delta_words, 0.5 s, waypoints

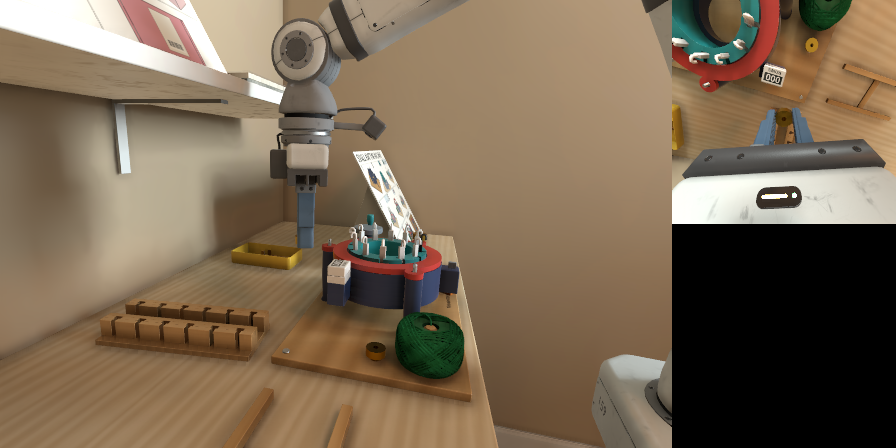R -38 122 466, 0 100 0, 12 0 -99, 23. Base. Camera 1060, 1 22 98, 100 -3 0

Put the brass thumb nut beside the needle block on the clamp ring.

R right 12 up 20 away 49 ccw 61 close 23
